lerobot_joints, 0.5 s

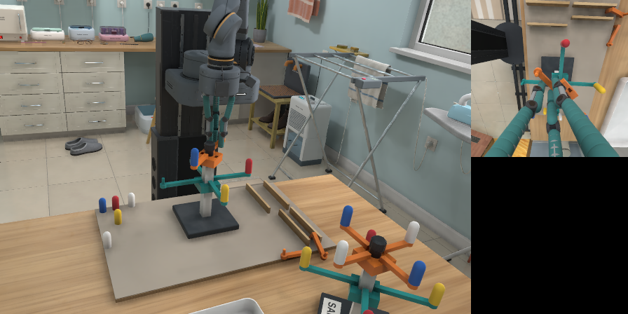R joints -17 50 12 131 -11 44 1, 430 -93 1053, 0 1 -100, 71 70 0, 18. Torso joints 859. Base. Camera 1320 -473 1467, -81 40 -43, 41 91 9
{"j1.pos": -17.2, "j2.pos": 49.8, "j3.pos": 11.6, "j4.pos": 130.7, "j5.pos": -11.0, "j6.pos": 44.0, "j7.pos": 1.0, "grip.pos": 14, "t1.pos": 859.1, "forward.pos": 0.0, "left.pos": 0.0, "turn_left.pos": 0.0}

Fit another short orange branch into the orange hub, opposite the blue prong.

{"j1.pos": -17.0, "j2.pos": 49.7, "j3.pos": 12.6, "j4.pos": 130.8, "j5.pos": -10.7, "j6.pos": 43.4, "j7.pos": 1.0, "grip.pos": 8, "t1.pos": 858.5, "forward.pos": 0.0, "left.pos": -0.2, "turn_left.pos": 0.0}
